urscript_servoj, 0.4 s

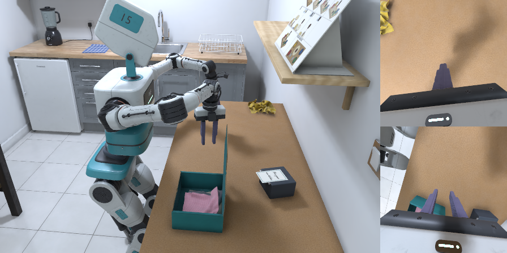R joints 113 27 -102 101 110 -85 -37, 427 -90 965, -1 0 -100, 95 30 -1, 39. L joints 97 69 -89 114 83 -86 45, 469 333 934, 26 3 -97, 0 -100 -3, 0. Torso joints 311. Base. Camera 464 -1293 1673, -9 88 -47, 99 10 0
servoj([1.9688, 0.4779, -1.7792, 1.7692, 1.9182, -1.4907, -0.6380]) # right
rq_move(178) # right
servoj([1.6867, 1.2070, -1.5472, 1.9925, 1.4555, -1.5090, 0.7796]) # left
rq_move(255) # left
set_torso([0.311])
set_base([0.000, 0.000, 0.0000])

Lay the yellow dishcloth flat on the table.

servoj([1.9568, 0.4691, -1.8284, 1.7599, 1.8999, -1.4366, -0.5015]) # right
servoj([1.6226, 1.2041, -1.5597, 1.8204, 1.3426, -1.3806, 0.7395]) # left
